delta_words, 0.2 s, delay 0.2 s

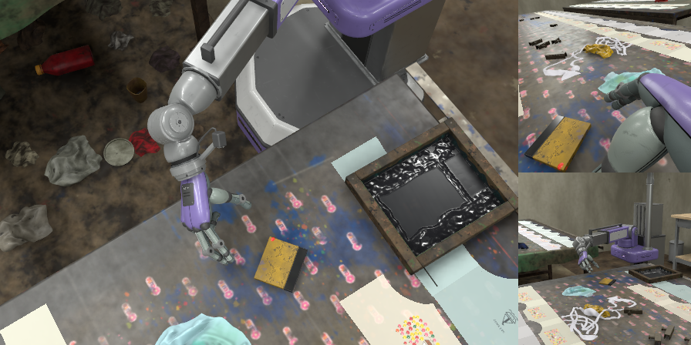R -60 1145 382, 67 70 -25, -29 -6 -95, 93, tips 15 -10 122, 24 103 119, 6 105 123, -9 32 78, -18 33 70. Camera 1217, -1 92 40, 100 1 0

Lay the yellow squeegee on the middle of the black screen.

R right 59 down 29 near 31 ccw 1t500500500i500500500m499500500r500500500l501500501
